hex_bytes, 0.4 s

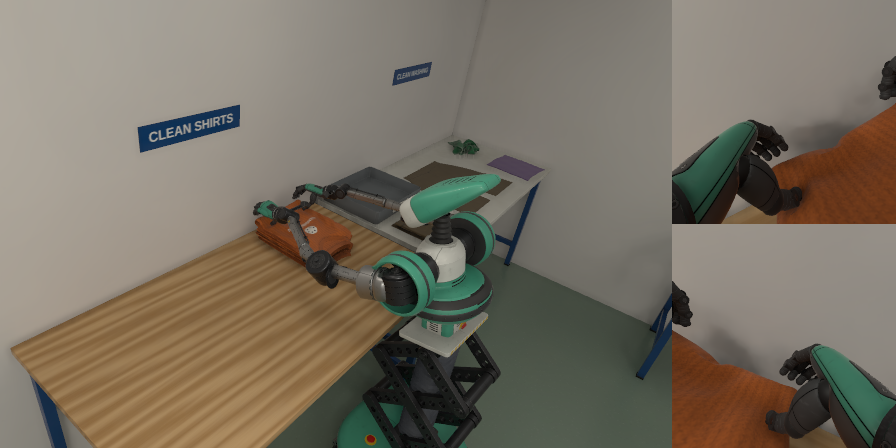R -44 1053 1925, -54 84 8, -68 -49 54, 53, tips 15 13 124, 21 80 126, 4 81 125, -13 81 122, -27 83 109. L -172 1055 1769, -21 85 49, 67 49 -55, 53, tips 15 -13 124, 21 -81 125, 4 -81 125, -13 -81 122, -28 -82 110. Base. Camera 1964, 6 51 86, 99 -11 0

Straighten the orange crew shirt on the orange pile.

7F98487FB7897F07F47408008008008008008008008008008008008008008008007FC7AC7EE8807EF82B72F800800800800800800800800800800800800800800800800800800
